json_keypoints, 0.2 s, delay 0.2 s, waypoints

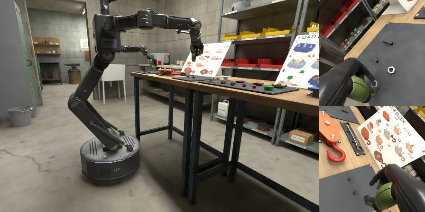R 522 -447 993, 0 0 -100, 73 68 0, 14, tips 15 26 124, 15 68 125, 6 44 74, -10 40 66, -21 39 60. L 520 295 897, 0 -1 -100, -98 18 0, 5, tips 15 -32 124, 16 -61 125, 7 -44 66, -9 -40 58, -21 -40 53. Base. Camera -160 -1466 996, 38 89 -26, 92 -39 1
{"right": {"points": [522.6, -447.3, 1113.0, 509.9, -459.1, 993.1, 535.0, -435.7, 993.0], "thumb": [14.7, 26.3, 124.1], "index": [15.3, 67.6, 125.3], "middle": [6.4, 43.6, 73.9], "ring": [-9.7, 39.9, 66.1], "little": [-21.4, 39.2, 59.7]}, "left": {"points": [520.0, 295.5, 1017.2, 507.8, 296.9, 897.1, 532.6, 292.5, 897.2], "thumb": [15.1, -31.9, 124.5], "index": [15.5, -60.5, 125.1], "middle": [6.8, -43.7, 65.5], "ring": [-9.4, -40.2, 58.3], "little": [-21.3, -40.2, 53.1]}, "base": [0.0, 0.0, 0.000]}

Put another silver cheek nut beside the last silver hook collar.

{"right": {"points": [522.0, -447.4, 1113.4, 509.3, -459.2, 993.4, 534.5, -435.8, 993.4], "thumb": [14.8, 26.2, 124.1], "index": [15.2, 67.7, 125.3], "middle": [6.1, 43.5, 74.0], "ring": [-9.8, 40.2, 65.6], "little": [-21.1, 38.4, 59.0]}, "left": {"points": [516.4, 254.8, 1085.5, 506.7, 255.9, 965.5, 526.4, 252.4, 965.5], "thumb": [16.8, -46.8, 120.2], "index": [17.5, -46.6, 120.2], "middle": [6.8, -44.7, 62.9], "ring": [-10.5, -41.1, 56.9], "little": [-21.2, -40.9, 51.7]}, "base": [0.0, -0.3, 0.000]}
